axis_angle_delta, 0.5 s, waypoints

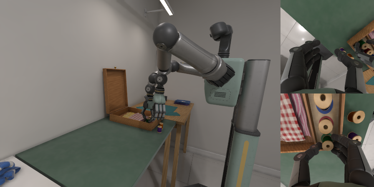R 494 112 78, 0 0 -100, -100 -3 0, 29, tips 0 -23 145, 23 19 146, 0 24 147, -23 17 146. L 382 240 162, 4 3 -100, 67 -74 0, 40, tips 0 29 145, 23 -27 146, 0 -28 146, -23 -28 147. Base. Camera 101 1031 437, 45 -88 -16, -88 -46 5

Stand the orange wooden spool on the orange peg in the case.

right position: 0.0 0.0 0.0; gripper: 4.1; thumb: 0.0 -0.6 0.0; index: 0.0 0.8 0.0; middle: 0.0 0.5 0.0; ring: 0.0 0.9 0.1
left position: 0.0 0.0 0.0; gripper: 4.0; thumb: 0.0 0.1 0.0; index: 0.0 0.1 0.0; middle: 0.0 0.1 0.0; ring: 0.0 0.1 0.0
base: 0.0 0.0 0.0
